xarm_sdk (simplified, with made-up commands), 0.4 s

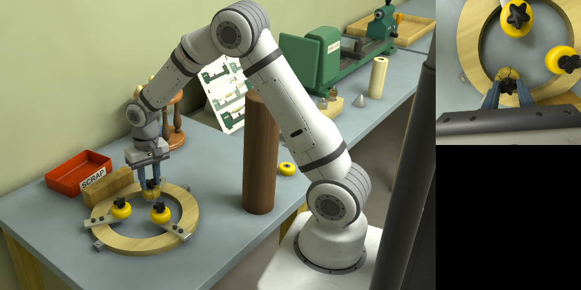R 576 -18 77, 0 0 -100, 50 87 0, 30. Base. Camera -84 821 837, 40 -75 -52, -88 -47 0
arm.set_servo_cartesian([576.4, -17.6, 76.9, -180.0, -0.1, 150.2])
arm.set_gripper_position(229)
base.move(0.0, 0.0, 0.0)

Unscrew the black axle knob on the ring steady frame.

arm.set_servo_cartesian([575.4, -17.3, 76.7, -180.0, 0.0, 202.5])
arm.set_gripper_position(3)
base.move(-0.2, 0.0, 0.0)
